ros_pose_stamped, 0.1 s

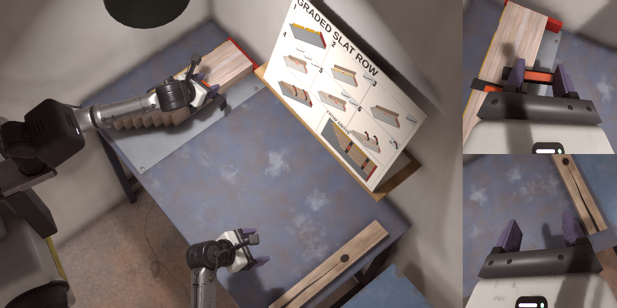R 530 -156 146, 79 -4 -62, -5 -100 1, 72. L 632 353 144, 73 29 -62, 36 -93 0, 49. Camera 294 -597 1800, 16 39 -91, 89 -45 -3
right_pose: {position: {x: 0.5300, y: -0.1564, z: 0.1459}, orientation: {x: 0.899, y: -0.020, z: 0.437, w: 0.013}}
right_gripper: {position: 0.0724}
left_pose: {position: {x: 0.6320, y: 0.3532, z: 0.1436}, orientation: {x: -0.883, y: -0.167, z: -0.430, w: 0.081}}
left_gripper: {position: 0.0493}

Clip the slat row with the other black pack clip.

right_pose: {position: {x: 0.5303, y: -0.1561, z: 0.1460}, orientation: {x: 0.899, y: -0.021, z: 0.437, w: 0.013}}
left_pose: {position: {x: 0.6686, y: 0.3900, z: 0.1443}, orientation: {x: -0.888, y: -0.140, z: -0.432, w: 0.068}}
left_gripper: {position: 0.0375}
